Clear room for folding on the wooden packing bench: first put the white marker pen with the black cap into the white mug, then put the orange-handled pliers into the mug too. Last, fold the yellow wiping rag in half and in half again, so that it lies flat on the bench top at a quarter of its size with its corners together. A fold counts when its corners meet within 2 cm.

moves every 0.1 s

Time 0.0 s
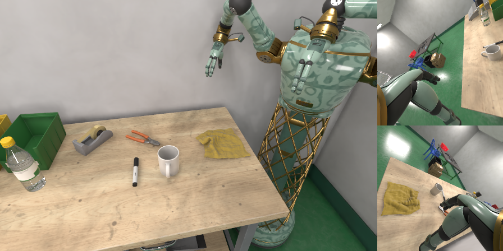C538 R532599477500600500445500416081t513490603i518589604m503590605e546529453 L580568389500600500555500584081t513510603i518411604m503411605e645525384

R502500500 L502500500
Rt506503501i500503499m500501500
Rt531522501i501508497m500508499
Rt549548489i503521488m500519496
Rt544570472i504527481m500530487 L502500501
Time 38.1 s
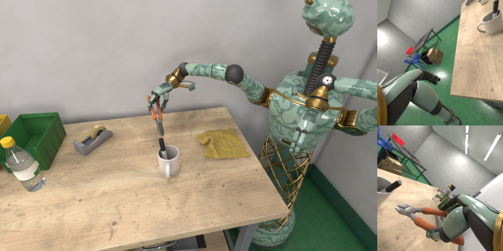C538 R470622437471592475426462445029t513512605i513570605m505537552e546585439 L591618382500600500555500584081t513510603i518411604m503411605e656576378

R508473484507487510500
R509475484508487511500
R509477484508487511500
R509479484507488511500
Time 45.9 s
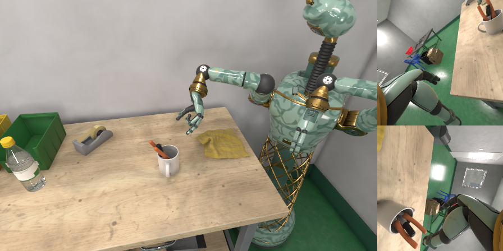C538 R499613400430566471546509411045t512500604i513578606m505536562e569585422 L591618382500600500555500584081t513510603i518411604m503411605e656576379

R508485503
R504493502
hold
hold
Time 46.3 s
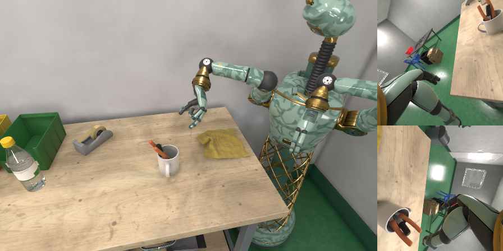C538 R501609401431566470546509412045t512500604i513578606m505536562e571584423 L591618382500600500555500584081t513510603i518411604m503411605e656576379

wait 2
R502499501 L502499501
R502496501e498498498 L502496501e499496498
R502490500e498493497 L501491500e499491498
R501485500e499487498 L501486500e499486498
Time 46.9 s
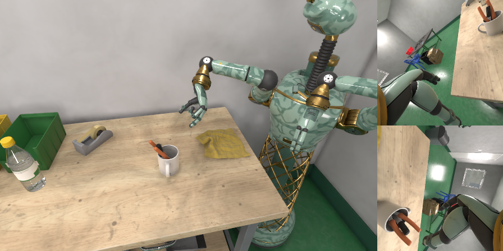C538 R501607401431566470546509412045t512500604i513578606m505536562e571582422 L591616382500600500555500584081t513510603i518411604m503411605e656574378

R501480500e499482500 L501481501e499482499
R501476501e499479501 L502476501e499480500
R502475501e498479501 L502475501e500480500
R502477501e499481500 L502478500e499481499
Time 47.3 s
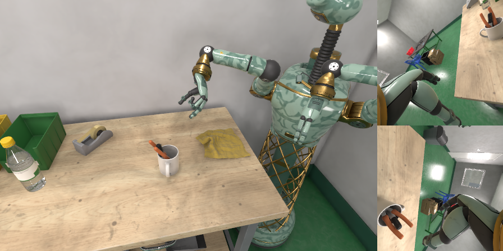C538 R501597401431566470546509412045t512500604i513578606m505536562e571573423 L591606382500600500555500584081t513510603i518411604m503411605e656565379

R501480500e498482499 L501480500e499481499
R501480500e498482499 L501480500e499481499
R501481501e499482499 L501481501e499481498
R502480501e499481499 L502480501e499481498
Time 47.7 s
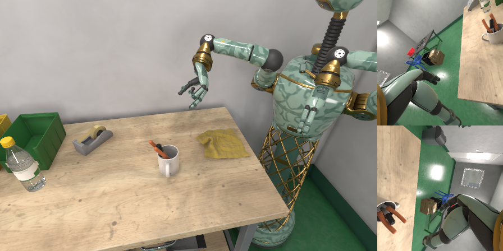C538 R501588401431566470546509412045t512500604i513578606m505536562e570564423 L591597382500600500555500584081t513510603i518411604m503411605e656556379

R502479501e499480499 L502479501e499481499
R502480501e499481499 L502480500e499481499
R502480500e499481499 L501481500e499481499
R502479500e499481499 L501480501e499481499
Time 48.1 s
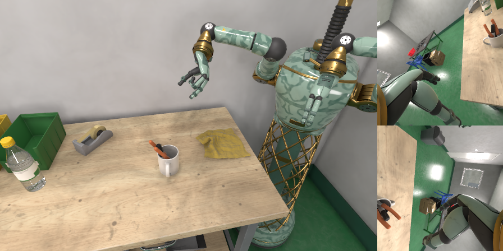C538 R501579401431566470546509412045t512500604i513578606m505536562e571555423 L591588382500600500555500584081t513510603i518411604m503411605e656547379

R501479501e498481499 L501479501e499481499
R501480501e498481499 L502480501e499481498
R502479500e499480499 L502480501e499481498
R502479500e499480499 L502480500e499481498
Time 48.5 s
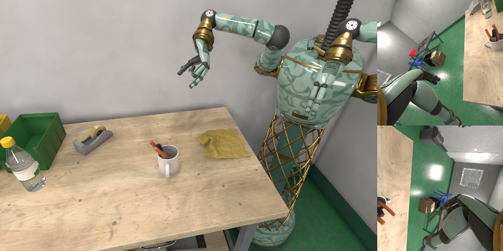C538 R501570401431566470546509412045t512500604i513578606m505536562e571546423 L591579382500600500555500584081t513510603i518411604m503411605e656538379

R502479501e499481499 L501480500e499480499
R502480501e498481499 L501480500e499481499
R502482501e499482499 L502481501e499482498
R501485501e499483498 L502485501e499483497
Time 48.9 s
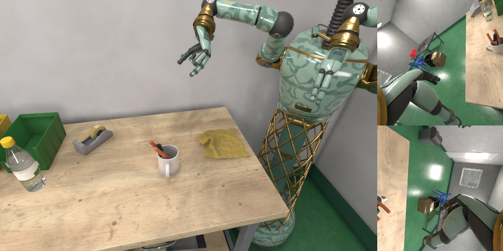C538 R501562401431566470546509412045t512500604i513578606m505536562e571538423 L591570382500600500555500584081t513510603i518411604m503411605e656530379

R501490500e499487497 L502490501e498486497
R502495500
L501499500
hold
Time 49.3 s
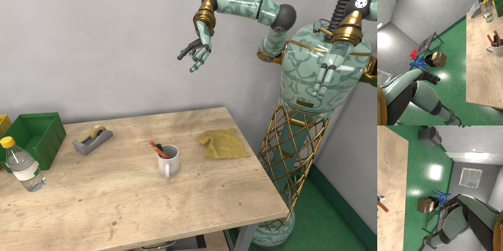C538 R501559401431566470546509412045t512500604i513578606m505536562e571534422 L591568382500600500555500584081t513510603i518411604m503411605e656526378

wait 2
Ri500501500m500500501
Rt500497500i501503500m500501508
Rt500494501i503507500m499506525
Rt500491500i505509499m498529539
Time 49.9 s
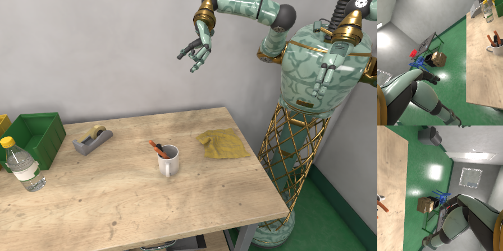C538 R501559401431566470546509412049t512497604i514582606m505536571e571534422 L591568382500600500555500584081t513510603i518411604m503411605e656526378

Rt500492499i504507499m499546534
Rm499543519
Rm500530504
Rm500515500
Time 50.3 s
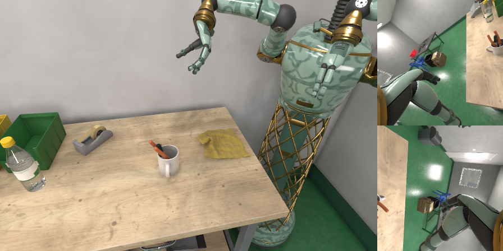C538 R501559401431566470546509412081t512490603i517588605m503583606e571534422 L591568382500600500555500584081t513510603i518411604m503411605e656526378

hold
R503503503500500499500t500507501i500492501m500490500
R505511508501501497500t500515501i500488501m500488500 L503500500
R508521513502502494500t500515501m500489500 L505500499
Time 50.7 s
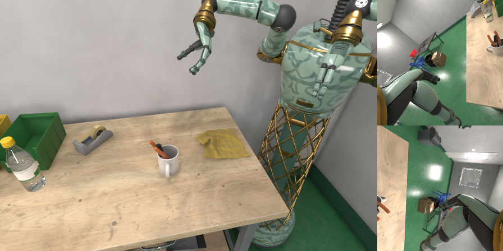C538 R502561402432567471545508411072t512496604i517581607m503581605e571534422 L591568382500600500555500584081t513510603i518411604m503411605e656526378

R512530518503502492500t500512500m500488500 L506500498
R514536521503502490500t500512500i500494499m500488500 L506500498
R514538523504502489500t500513500i500491500m500488500e493502500 L507500497
R514539523504502488500t500512500i500490500m500488500e491501502 L507500497
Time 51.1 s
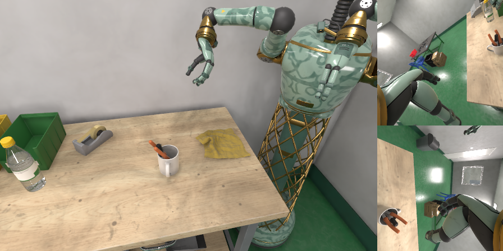C538 R507577411441577476544506410045t512511605i517571606m503567606e569535421 L593568381500600500555500584081t513510603i518411604m503411605e658526377

R514539523504502489500t500504500i500490500m500494500 L506500498
R514539524504503489500t500503500i500495500m500495500 L506500498
R514538523504503489500t500502500i500494500 L506500497
R514539523504502488500t501507499i500495499m500496499 L506500497
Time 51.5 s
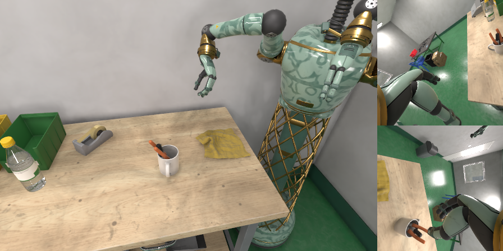C538 R513594421454587482541503409031t512517605i517562606m503560606e564538422 L595568379500600500555500584081t513510603i518411604m503411605e660527377

R513539523504502488500t500502500i500497500m500499500 L507500497
R513539523504502489500 L507500497
R514539523504502489500m500501500 L507500498
R514539523504503489500 L507500498
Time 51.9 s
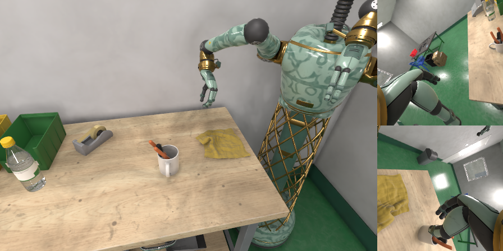C538 R519612431470595488539501408027t513520605i517560606m503559605e553544423 L598568378500600500555500584081t513510603i518411604m503411605e663528376

R514539523504503489500 L506500498
R514539523504502489500e477531504 L506500497
R513539523504502489500e478531507 L507500497
R513539522504502489500e480530510 L507500497
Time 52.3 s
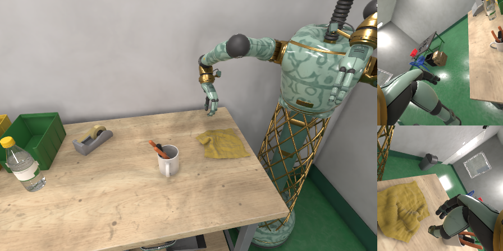C538 R525630441486599494535500406027t512520605i517559606m503559605e541557427 L600568377500600500555500584081t513510603i518411604m503411605e665529375

R513539522504502490500e482532512 L507500497
R511539519504502491500 L506500498
R508537513503502494500 L504500499
R505532507501501497500 L503500499
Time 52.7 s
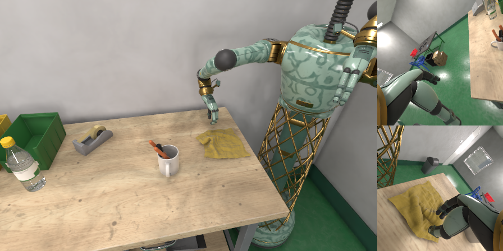C538 R529647449499600499532500405027t512520605i517559606m503559605e535570432 L601568375500600500555500584081t513510603i518411604m503411605e667530374

R503524503
R502514500
R502506499
R502501500
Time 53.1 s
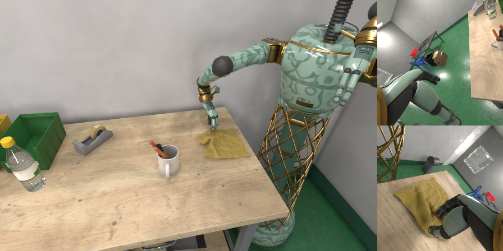C538 R530654450500600500532500405027t512520605i517559606m503559605e534576434 L602568375500600500555500584081t513510603i518411604m503411605e667530374

L502500501
hold
hold
hold
R500500500
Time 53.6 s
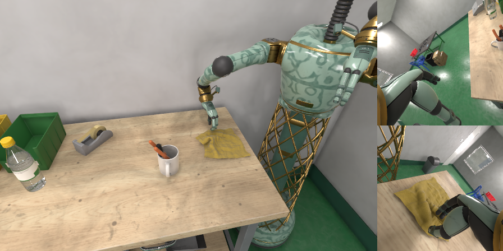C538 R530654450500600500532500405027t512520605i517559606m503559605e534576434 L602568375500600500555500584081t513510603i518411604m503411605e667530374

hold
hold
R502499500
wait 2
R504501504500504500500
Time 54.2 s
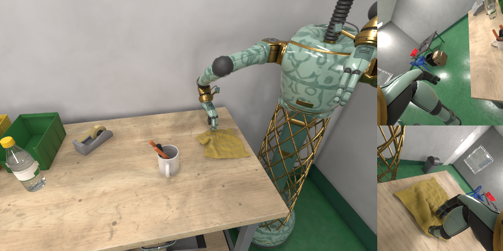C538 R530654450500600500532500405027t512520605i517559606m503559605e534576434 L602568375500600500555500584081t513510603i518411604m503411605e667530374

R507502510500508500500
R510503515500512500500
R512505519500514500500
R512511518500514500500
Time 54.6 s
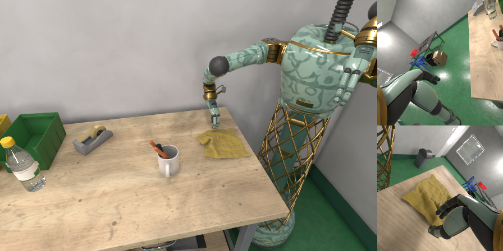C538 R534657457500600499514499401027t512520605i517559606m503559605e531578439 L602568375500600500555500584081t513510603i518411604m503411605e667530374

R510516514501511500500
R506518508501506500500
R503517503500502500500
R502511500
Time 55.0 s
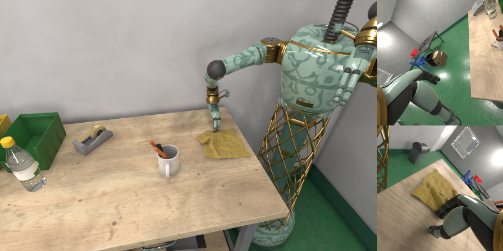C538 R536664459500600499505499400027t512519605i517559606m503559605e530584445 L602568375500600500555500584081t513510603i518411604m503411605e667530374

hold
Ri501500500
hold
R501502501t501501500
R500494499
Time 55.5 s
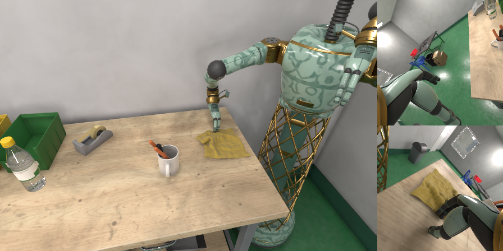C538 R536664459500600500505500400027t512519605i518559605m503559605e530584445 L602568375500600500555500584081t513510603i518411604m503411605e667530374

R498486497
R496484493500495501500
R494487489500490501500
R492493486500487500500
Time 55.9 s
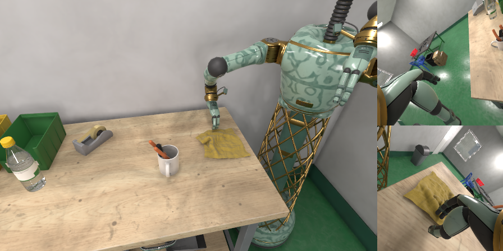C538 R533658456500600500513500401027t513520605i518559606m503559605e531579441 L601568375500600500555500584081t513510603i518411604m503411605e667530374

R492499486500486500500
R493506488500488500500
R495511491500490500500
R498514496
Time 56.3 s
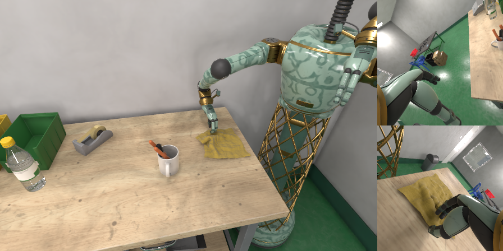C538 R530660451500600500531500405027t513520605i518559606m503559605e533580437 L602568375500600500555500584081t513510603i518411604m503411605e667530374

R500514499
R501509500
hold
hold
